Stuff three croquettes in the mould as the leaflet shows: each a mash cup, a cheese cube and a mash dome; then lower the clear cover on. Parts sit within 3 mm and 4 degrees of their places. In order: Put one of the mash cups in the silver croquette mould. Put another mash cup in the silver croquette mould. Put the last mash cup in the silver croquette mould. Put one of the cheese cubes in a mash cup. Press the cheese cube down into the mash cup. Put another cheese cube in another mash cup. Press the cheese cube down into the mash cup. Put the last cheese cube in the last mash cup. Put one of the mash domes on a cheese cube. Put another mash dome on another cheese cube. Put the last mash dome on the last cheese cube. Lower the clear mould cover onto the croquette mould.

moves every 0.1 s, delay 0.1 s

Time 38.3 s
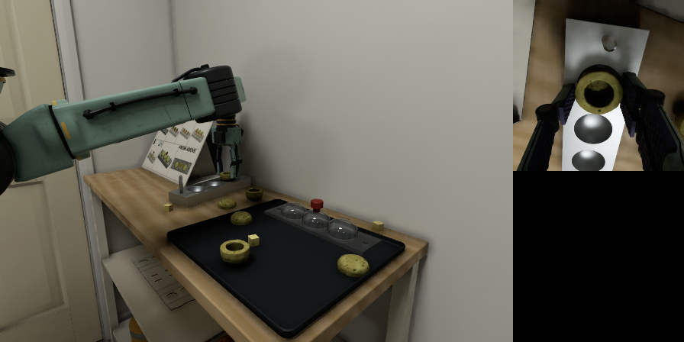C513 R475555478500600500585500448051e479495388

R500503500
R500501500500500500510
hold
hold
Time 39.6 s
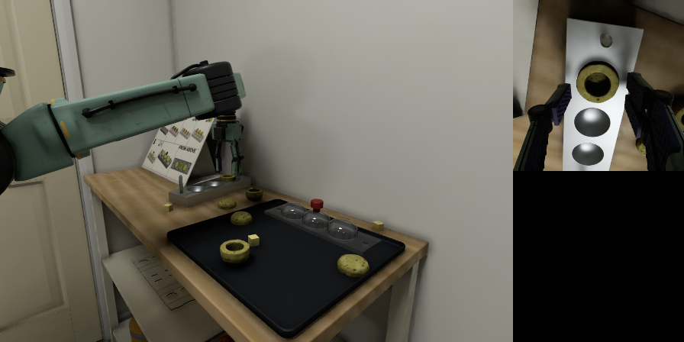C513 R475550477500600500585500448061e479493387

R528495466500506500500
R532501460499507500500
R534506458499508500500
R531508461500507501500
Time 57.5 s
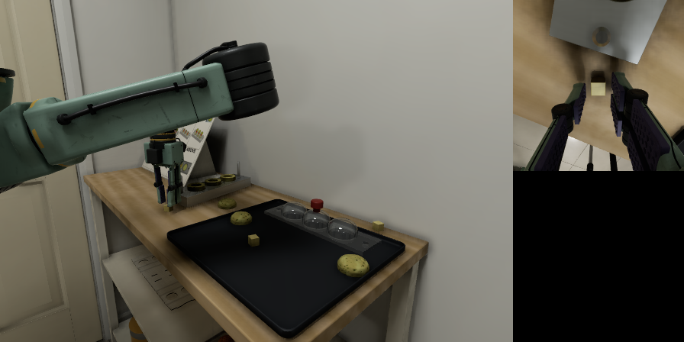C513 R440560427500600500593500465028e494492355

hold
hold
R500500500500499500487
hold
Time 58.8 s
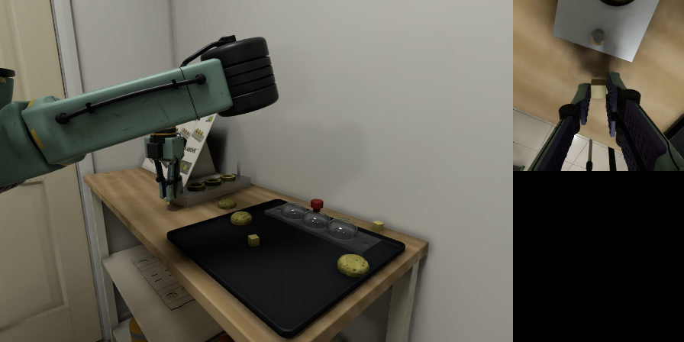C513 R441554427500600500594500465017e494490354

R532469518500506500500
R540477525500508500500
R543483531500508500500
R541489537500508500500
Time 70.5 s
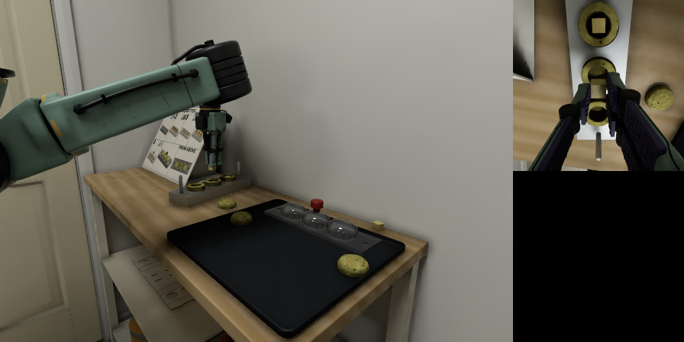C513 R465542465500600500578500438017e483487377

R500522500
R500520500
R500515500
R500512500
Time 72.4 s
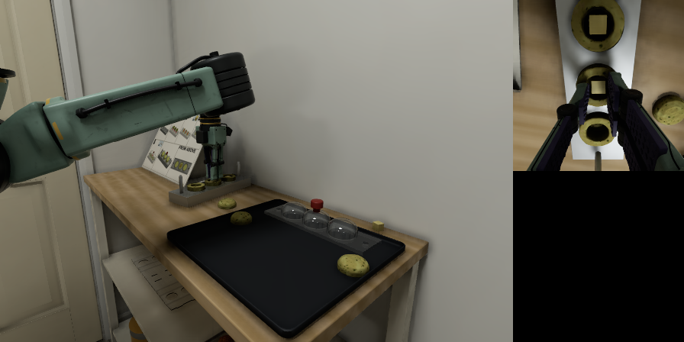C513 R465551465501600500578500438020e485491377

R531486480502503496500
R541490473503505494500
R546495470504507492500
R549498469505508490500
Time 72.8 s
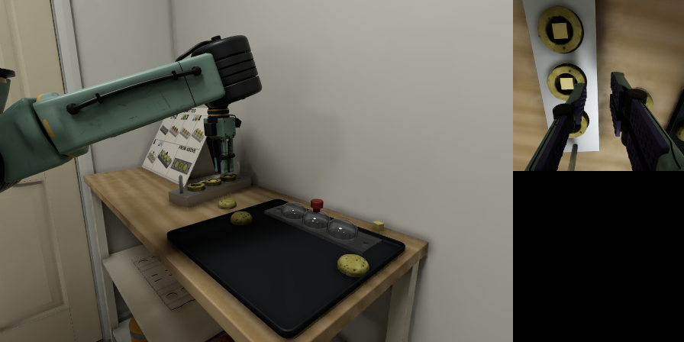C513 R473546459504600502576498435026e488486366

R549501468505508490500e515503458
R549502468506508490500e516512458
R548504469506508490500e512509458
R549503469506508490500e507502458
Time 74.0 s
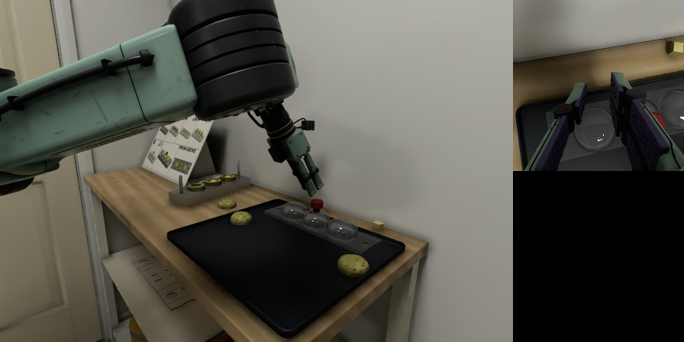C513 R534548416549585520547494412026e494490314

R547506469508506493500
R546506469507505493500
R540508474505503495500
R533509479
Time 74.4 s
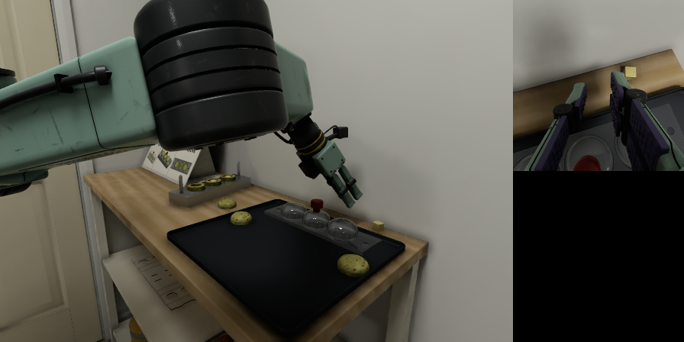C513 R553550402560576524539499408026e491496301

R521509487
R511508492
R504505497
hold
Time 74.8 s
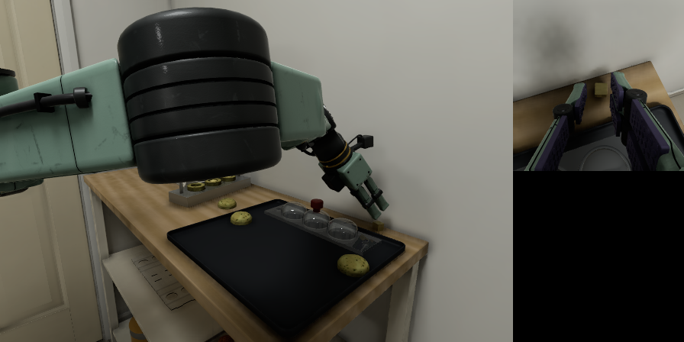C513 R562554395562575525538500407026e490500297

R500500500
hold
hold
R501503500500501500500
R503506501
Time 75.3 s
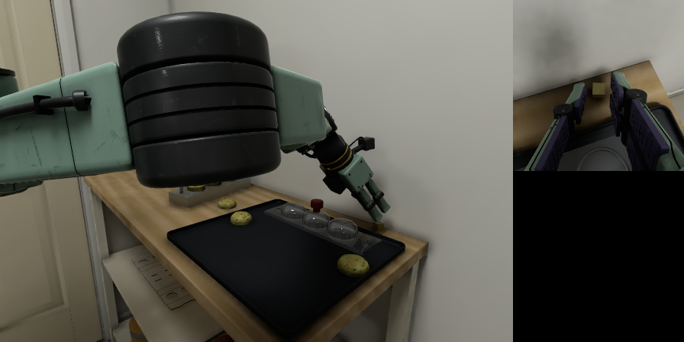C513 R563554395562574525537500407026e490500297

R504511502
R505514503500501500500
R505514502
R505511502
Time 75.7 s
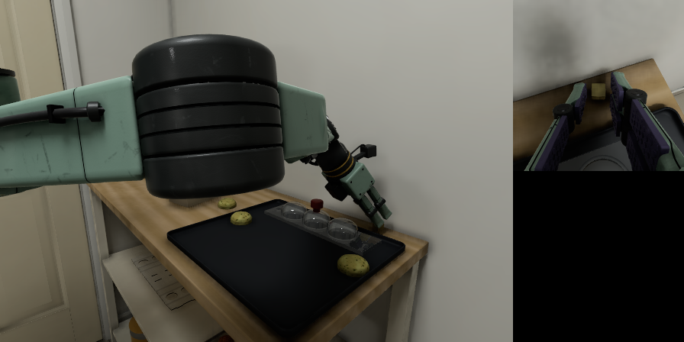C513 R565559396562575524536500407026e491503298

R503508501
R501505501
hold
R501500500
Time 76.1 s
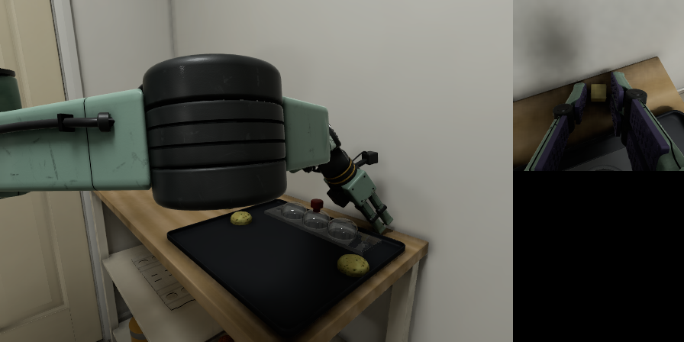C513 R566562396562575524536500407026e492505299

R501500500500500500489
R500500500
hold
hold
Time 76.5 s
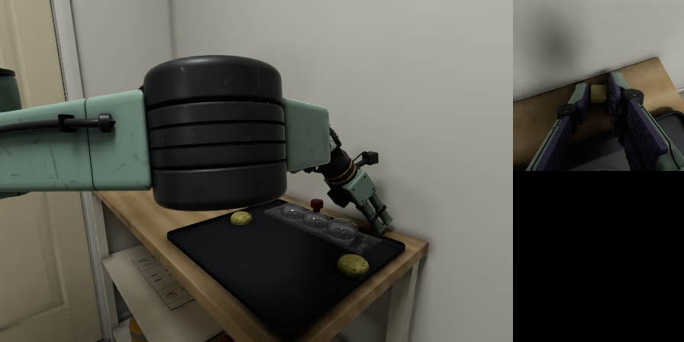C513 R566562396562575524536500407018e492505299

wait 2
R500494500
R500487501
R498479502
R494476505500499500500
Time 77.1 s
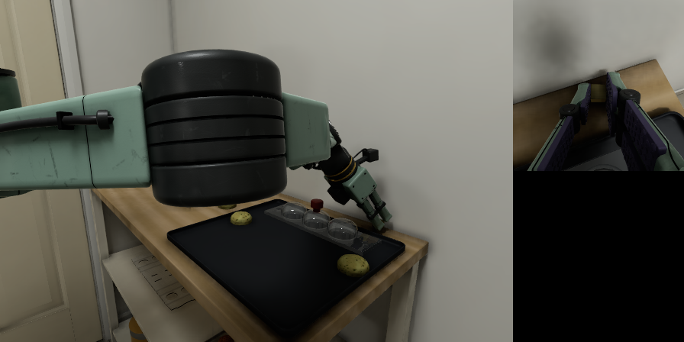C513 R566560396562574524536500407017e492504299

R484479513500497500500e499485504
R474486522500496500500e501487509
R464492530499493501500
R458496533499490501500
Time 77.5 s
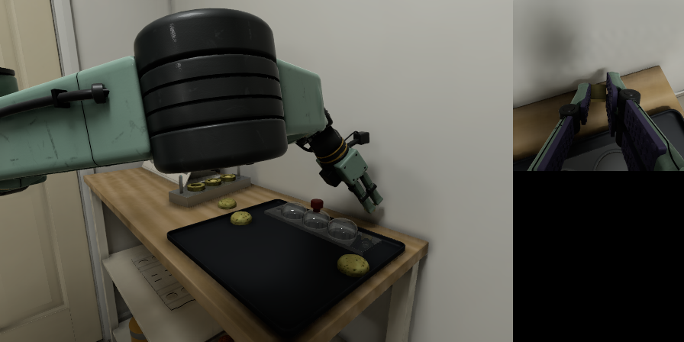C513 R560551401562574526539500408017e492498301

R455499534499488501500
R455501532500489501500
R454503532500489501500
R453504531500488501500
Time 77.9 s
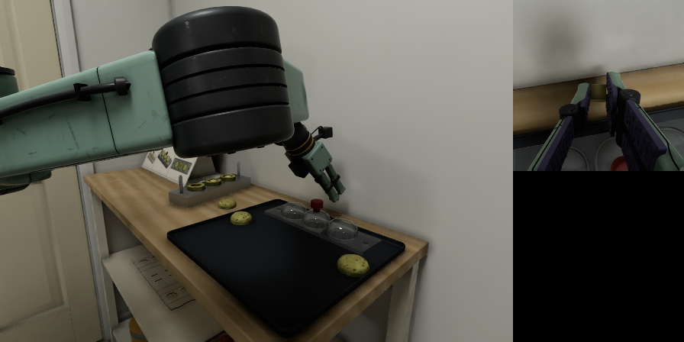C513 R545550414557575533551499414017e494497306

R452504530500488501500e503497516
R451505528501488500500
R451505527501488500500
R450506526501488500500
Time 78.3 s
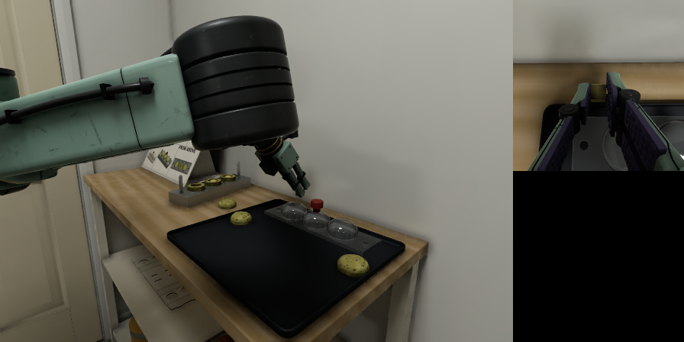C513 R524552429550575543565500424017e495497312

R452506524501489499500
R453508522501491499500
R460509518501494500500
R468509514500496500500
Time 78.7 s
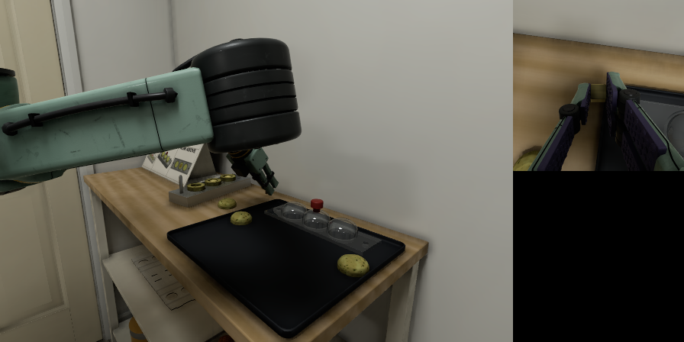C513 R504555439544574551576500435017e497499321

R478509509e501502517
R488507505e501502509
R495504502e500500505
R499502500
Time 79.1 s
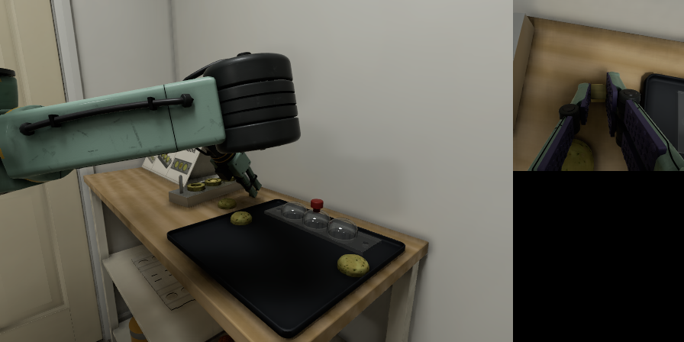C513 R495558444542574552578500438017e498500328

hold
hold
hold
R500504500
R500507500
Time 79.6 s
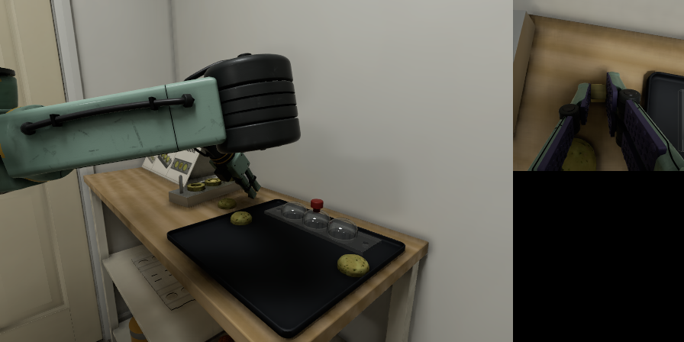C513 R494559444542574552578500438017e498500328

R500508500
R500506500
hold
R500501500500500500511
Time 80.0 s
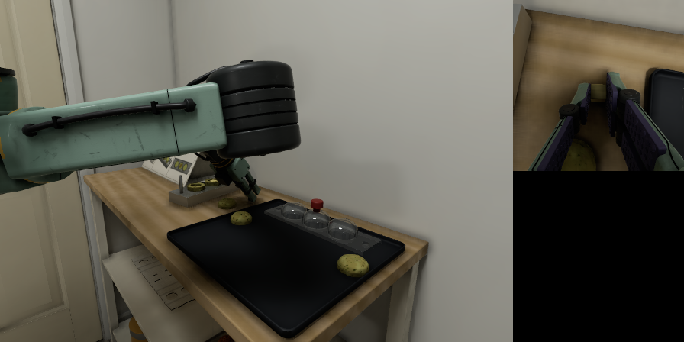C513 R494561444542574552578500438017e498502328

hold
hold
hold
hold
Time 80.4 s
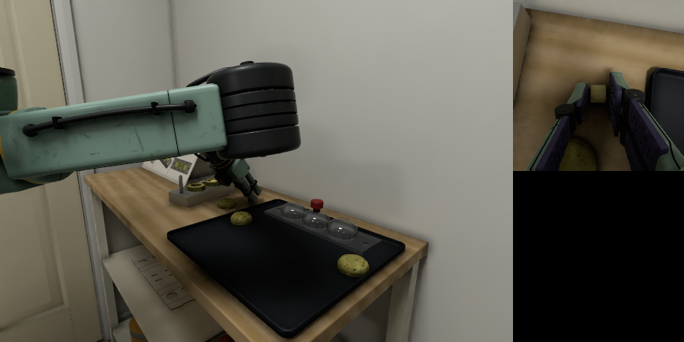C513 R494562444542574552578500438027e499502328

hold
R500500500499500502500
R500499501496500503500
R501498501492500506500
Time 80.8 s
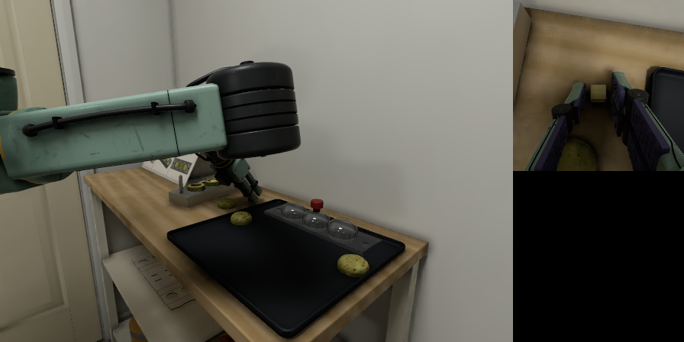C513 R494562444541575552578500438028e499502328

R501497501488500508500
R502497501486500510500
R501498502485500511500
R501498502484500512500
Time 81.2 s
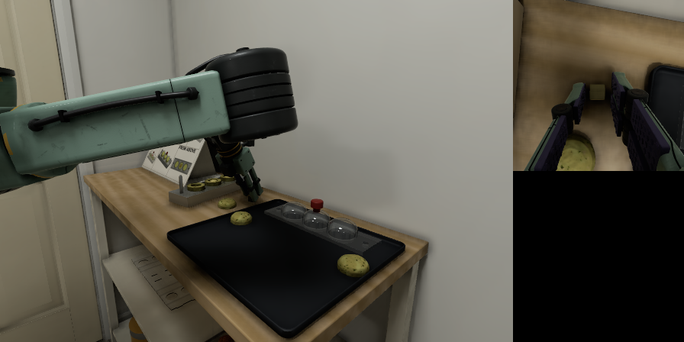C513 R495561445530587538578500438028e498498333

R501498502484500512500
R501498502484500511500
R501499502485500511500
R501500502485500511500
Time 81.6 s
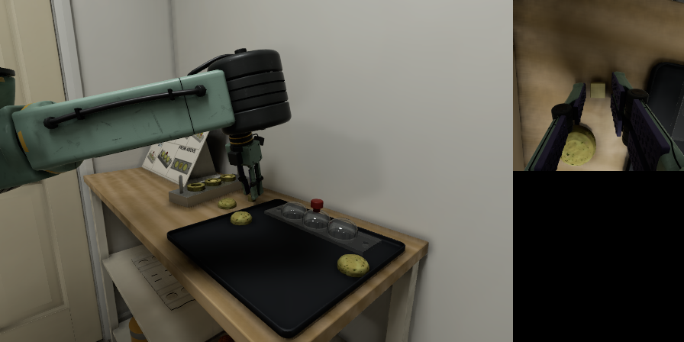C513 R495560445514597518578500438028e497496343

R501501502487500509500
R501501502490500507500
R501500501494500504500
R501500500497500502500
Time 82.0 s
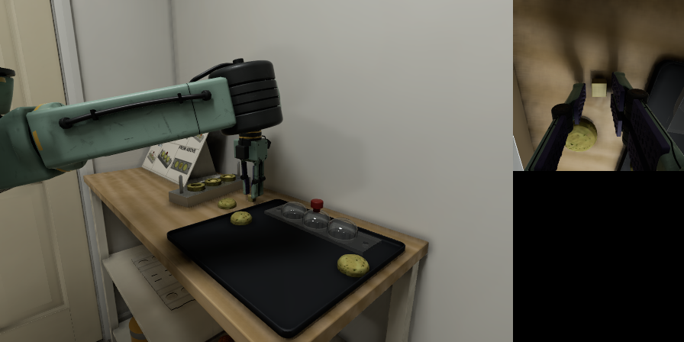C513 R496560446501600502578500438028e496498354

hold
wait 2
R500501500
R500502500
R500503499
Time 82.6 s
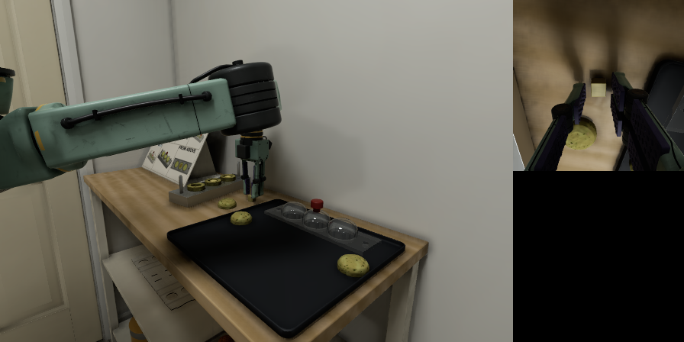C513 R496560446500600500578500438028e495498356

R500503500
hold
hold
R500500500500500500487
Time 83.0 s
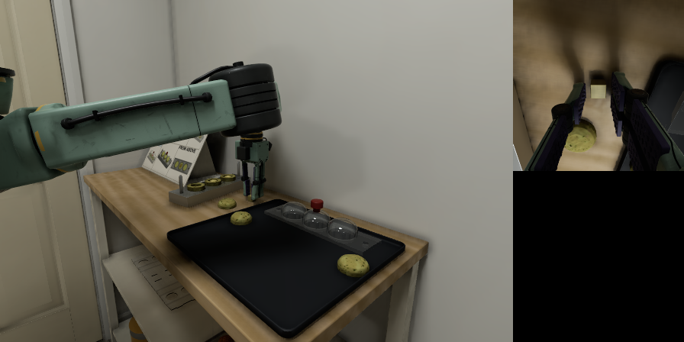C513 R496561446500600500578500438028e495498356

hold
hold
hold
hold
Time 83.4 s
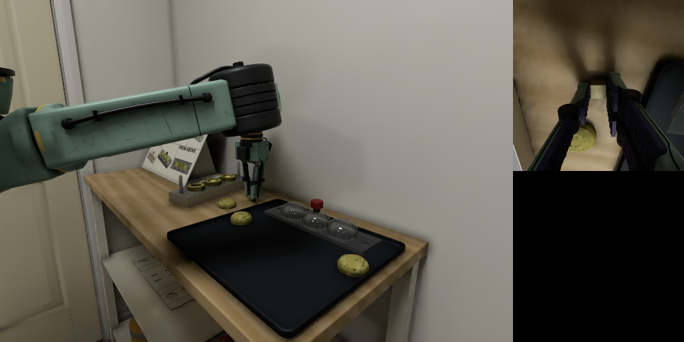C513 R496561446500600500578500438019e495498356

hold
R500493500
R499485500
R497472500
R492464500
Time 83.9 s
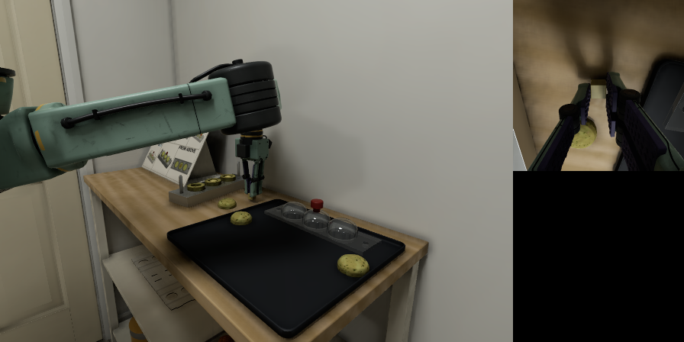C513 R496559446500600500578500438017e495497355

R479461502
R466466504
R454475505
R448483505
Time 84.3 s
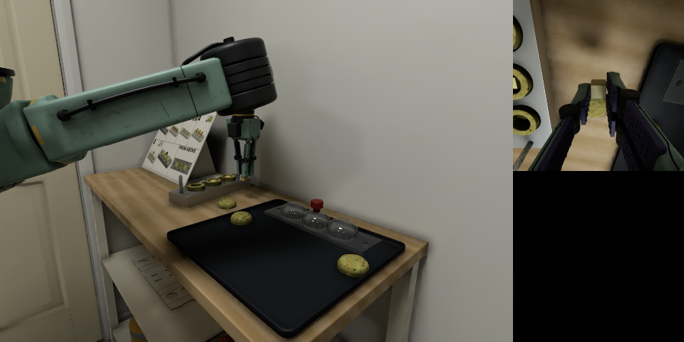C513 R488544447500600501578500438017e493489357

R445490505
R446494505
R451498504
R460501503
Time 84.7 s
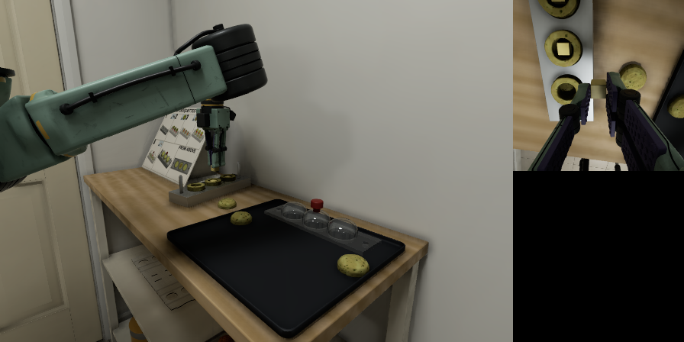C513 R466539450500600500578500438017e489484363

R474505502
R486506502
R495505501
hold
